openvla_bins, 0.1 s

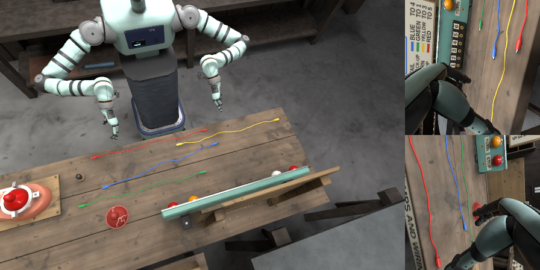R -432 -21 1057, -45 63 63, 63 73 -28, 81, tips 13 -10 103, 17 89 104, 3 77 105. L 94 -169 1168, 43 38 82, 2 -91 42, 60, tips 13 11 103, 13 -88 104, 5 -37 63. Base. Camera 1128, 8 -42 -91

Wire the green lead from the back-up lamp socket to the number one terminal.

128 128 128 128 128 128 193 128 128 128 128 128 128 129 128 121 128 128 128 128 128 128 192 128 128 128 128 128 128 128 128 128 128 128 128
